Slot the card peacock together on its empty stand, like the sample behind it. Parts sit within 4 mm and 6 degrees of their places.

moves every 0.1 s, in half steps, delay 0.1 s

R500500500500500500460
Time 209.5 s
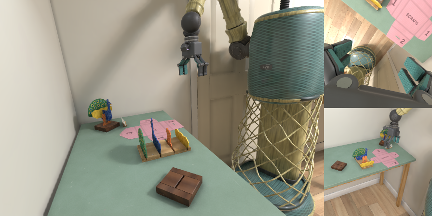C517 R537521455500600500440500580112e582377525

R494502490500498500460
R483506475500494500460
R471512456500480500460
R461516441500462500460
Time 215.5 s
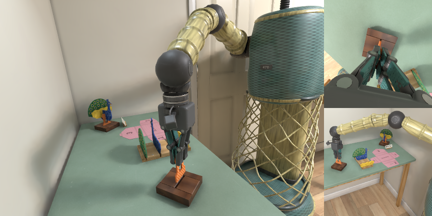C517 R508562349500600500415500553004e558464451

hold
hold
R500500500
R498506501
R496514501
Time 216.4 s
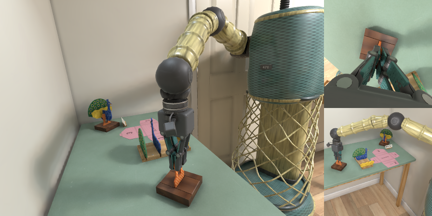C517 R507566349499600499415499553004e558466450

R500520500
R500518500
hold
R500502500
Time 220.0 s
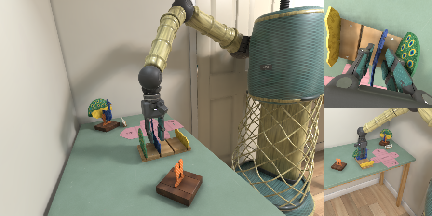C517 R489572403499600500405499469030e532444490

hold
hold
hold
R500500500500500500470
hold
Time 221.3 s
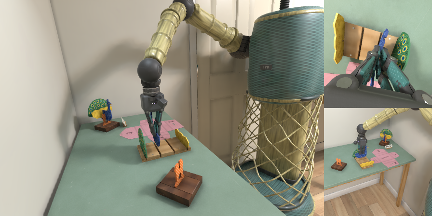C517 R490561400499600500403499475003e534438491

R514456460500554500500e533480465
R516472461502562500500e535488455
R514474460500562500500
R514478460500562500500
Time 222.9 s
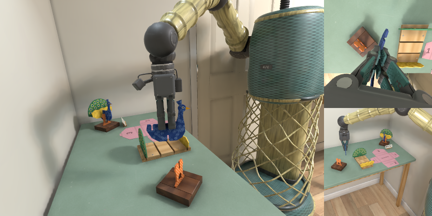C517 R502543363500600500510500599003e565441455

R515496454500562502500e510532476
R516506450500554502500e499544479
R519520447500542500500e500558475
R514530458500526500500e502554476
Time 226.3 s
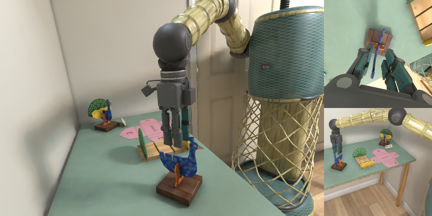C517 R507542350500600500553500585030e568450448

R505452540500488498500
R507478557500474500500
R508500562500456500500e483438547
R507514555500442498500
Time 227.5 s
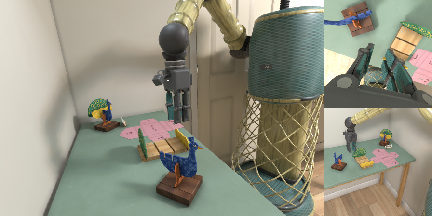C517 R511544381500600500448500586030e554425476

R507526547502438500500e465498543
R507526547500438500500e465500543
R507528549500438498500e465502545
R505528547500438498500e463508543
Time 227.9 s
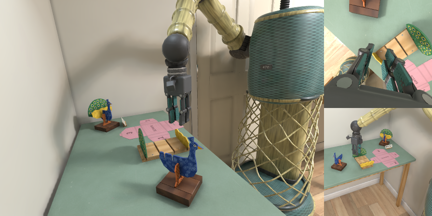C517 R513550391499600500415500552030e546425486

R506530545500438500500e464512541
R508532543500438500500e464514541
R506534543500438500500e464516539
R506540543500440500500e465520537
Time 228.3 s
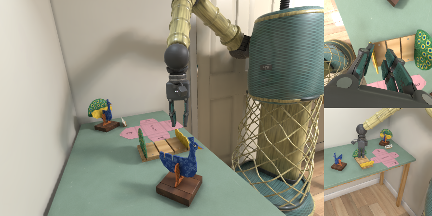C517 R514557401499600500400499507030e538428495

R508548545500444500500e465526533
R507556541500458500500
R503558530500480500500
R502550517502494500500
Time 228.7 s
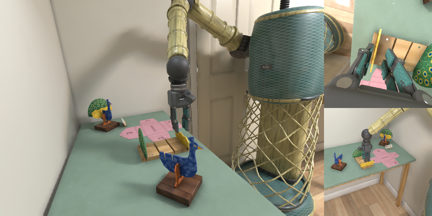C517 R516568410499600499404499471030e533433500

R501538504
R502524500500500500500
hold
R500500500
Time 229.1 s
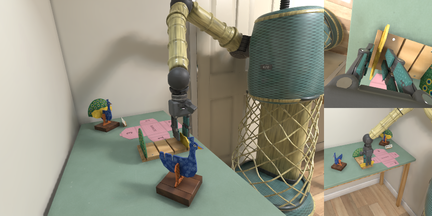C517 R516576411499600500405499469030e532436498

hold
hold
R500500500500500500470
hold
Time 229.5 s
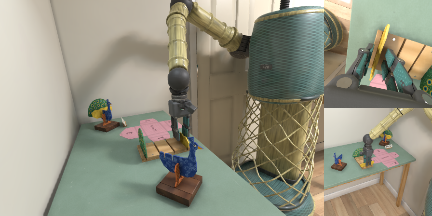C517 R516575411499600500405499469030e532436498

hold
hold
hold
hold
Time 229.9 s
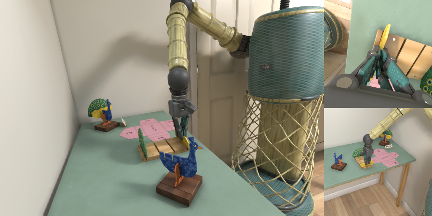C517 R516576411499600500405499469003e532436498

R500488498
R500468498
R498446491500502500500
R495426476500504500500e509472513
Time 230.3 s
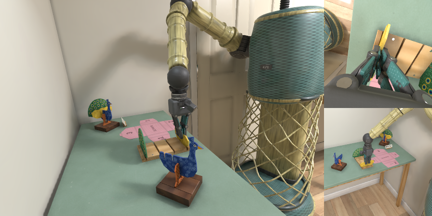C517 R516571411500600500405500470003e533433499

R493426459500512500500e513480499
R488438446500524498500
R486452437501532496500
R485462433501534496500
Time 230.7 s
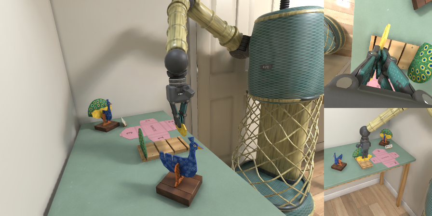C517 R514556401501600500402501482003e536430496

R486468431500534498500
R486470429500536498500
R486470429499536498500
R484472428498534500500
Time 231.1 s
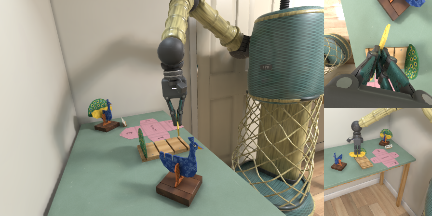C517 R510549386504600500401504510003e541434485

R484474428498534500500
R485476426499534498500e518536451
R485480426499534498500e516544448
R483484424498534500500e522550443
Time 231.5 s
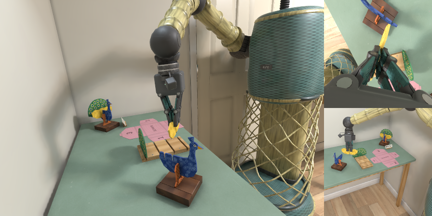C517 R507543370505600498407506535003e545442473

R485496426498530500500
R487512433498520500500
R489524450
R494530474498502501500
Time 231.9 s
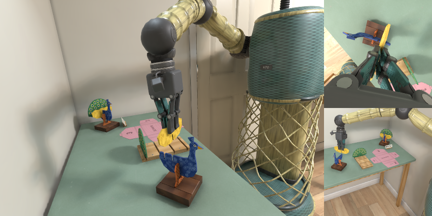C517 R503543355506600497415507552003e550456460

R498524491
R500510500
R500500500500500500500
hold
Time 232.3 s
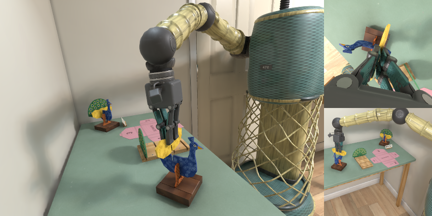C517 R503547353506600496415507553003e550459459

hold
R501508502
R501516504500502498500
R500520502
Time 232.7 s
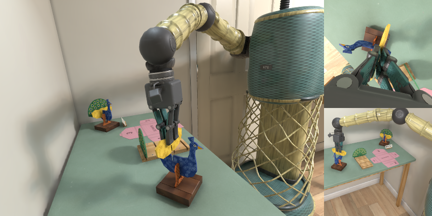C517 R503548353506600496415507553003e550460459

R500522500
R502524500
R502526500
R502528500
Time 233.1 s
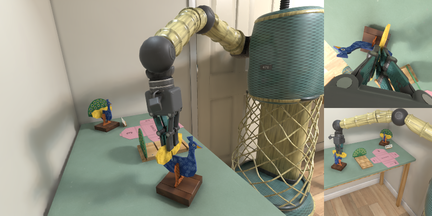C517 R503553353507600496416508554003e549463459

R500528500
R500528500
R502528499500498502500
R505516497504498507500
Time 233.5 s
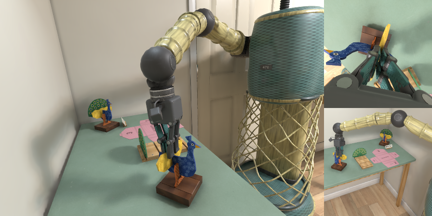C517 R503559353506600496416508553003e549466458

R505500497507500512500
R505498497506500510500
hold
hold
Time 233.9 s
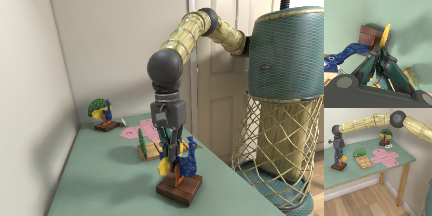C517 R504560352500600500415500553003e552465455

hold
hold
hold
R500500500500500500524
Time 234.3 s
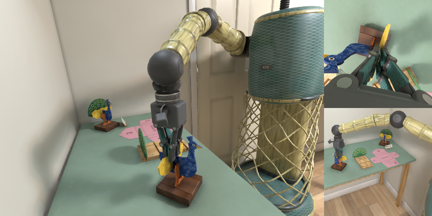C517 R503560352500600500415500553003e552465455

hold
hold
hold
R500488500
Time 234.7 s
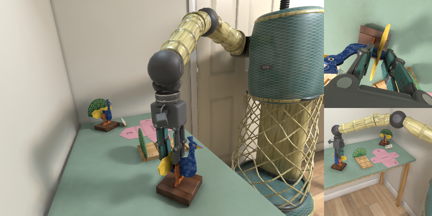C517 R503560352500600500415500553030e552465455

R500466500
R496446509500498500500
R485436527500494500500
R473442543500486500500
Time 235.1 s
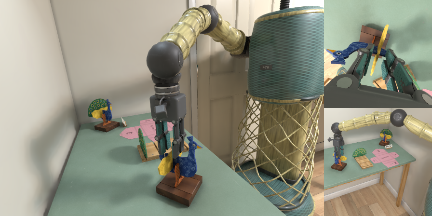C517 R503552354500600500415500552030e551457459

R467464554500474500500e466458549
R463484559500466500500e458470554
R463496561500462500500
R465500562500462500500
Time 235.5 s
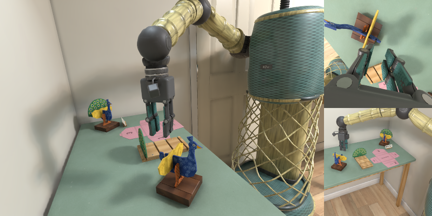C517 R495545366500600500406500533030e544449470

R465500562502462500500
R465506562502462500500
R463510559500462500500
R463512559500464500500
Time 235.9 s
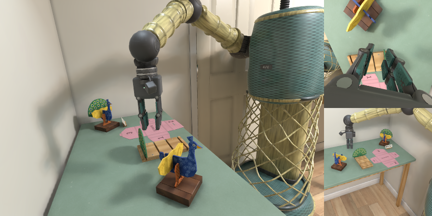C517 R487546379499600500400499504030e537446481

R465516560500464500500
R466524558502464500500e466512549
R466538558502468500500
R472550549500478500500
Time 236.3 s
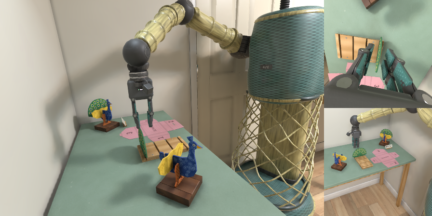C517 R479551392499600500403499476030e529448492

R485558529500490500500
R493556511
R500544502
R502526500500500500500
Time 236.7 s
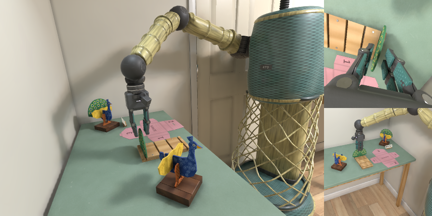C517 R476563398499600500405499469030e526453493

R502510500
hold
hold
hold
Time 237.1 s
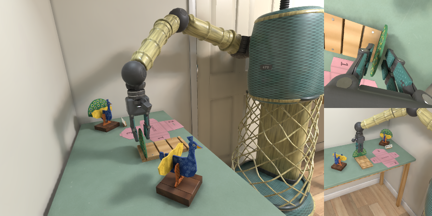C517 R476566398499600500405499469030e526454493

hold
R500500500500500500470
hold
hold
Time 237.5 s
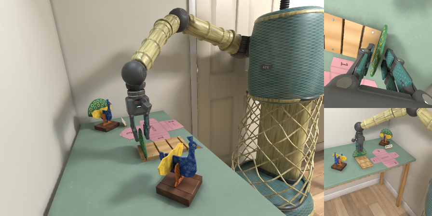C517 R476566398499600500405499469009e526454493

R500498500
hold
hold
R500488498
R500468498
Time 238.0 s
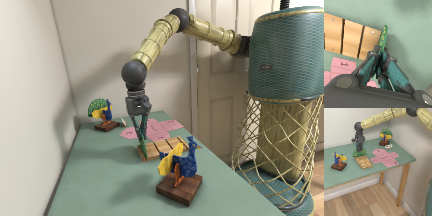C517 R476565398500600500405500469003e526454493

R504446491500504500500
R511434478500514498500
R517434465501524496500e517482481
R518444457501532494500
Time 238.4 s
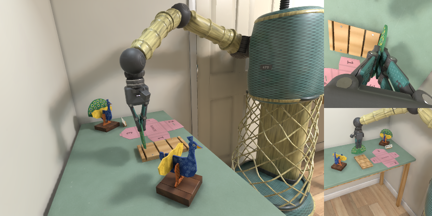C517 R478552394501600500402501479003e529448491

R518456457501536494500
R519460455501536494500
R520462451499536494500
R520466449499538494500
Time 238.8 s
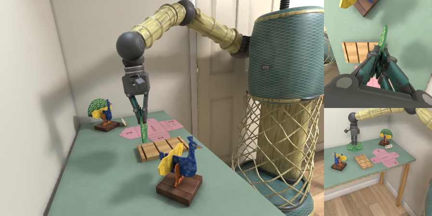C517 R482542384506600499400506507003e534448483

R520468449499538494500
R523468448497536493500
R523470446497536493500
R523472446497538495500
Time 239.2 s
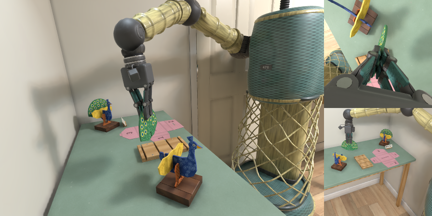C517 R487535372511599496407511534003e539450475

R524482444497534495500
R525496440497526497500
R521512447499518498500
R513526470
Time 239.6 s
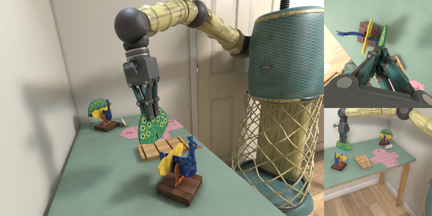C517 R492534360512599493416514553003e545456466

R505524489498502500500
R500512500
hold
hold
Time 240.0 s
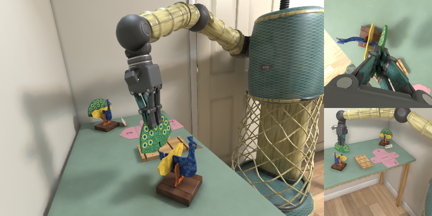C517 R492538358512599492417515554003e545458465

hold
R502506500502500500500
R504512501501500502500
R504518499501500502500e495508503
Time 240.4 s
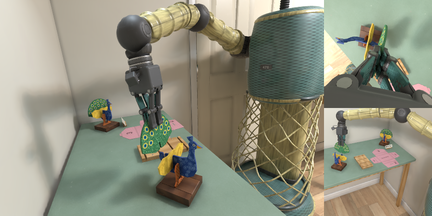C517 R493539358512599492417514554003e545458464

R502518500e493510503
R504520499
R510520494
R514520493
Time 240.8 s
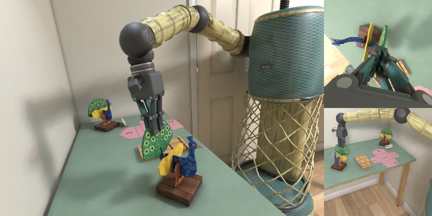C517 R493543358511599493417513554003e545460464

R512522493
R508522494
R505522497
R502522499
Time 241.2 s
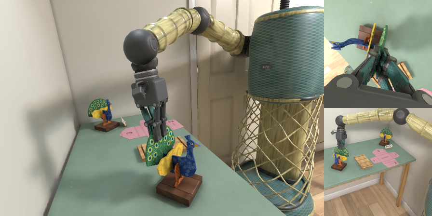C517 R495548357511599493417513554003e545462463

R502522499
R505526497500498498500
R503524497500498500500
R508510494506498510500
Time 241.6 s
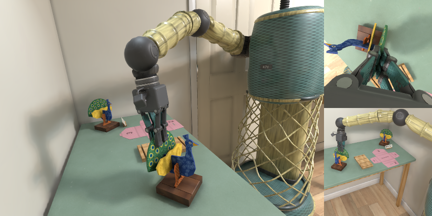C517 R495552357511599493416513553003e545464462

R514494491512500519500
R524490485516500526500
R526492484518500529500
R517496490512500519500
